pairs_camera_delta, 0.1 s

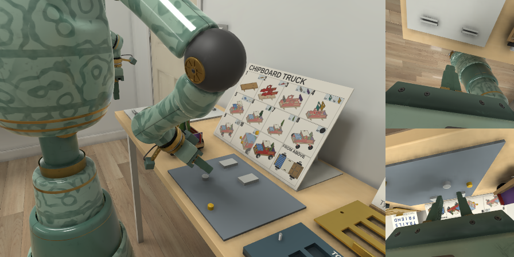R 31 102 784, 61 53 58, -49 -32 81, 34. L -308 -130 1140, -1 92 40, 45 36 -82, 0. Base. Camera 450, 0 -92 -39

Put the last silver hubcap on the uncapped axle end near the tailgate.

R: position x=-1 y=+2 z=+1 | L: position x=+0 y=+0 z=+0 grip=+1 | base forward=+0 left=+0 turn_left=+0.0
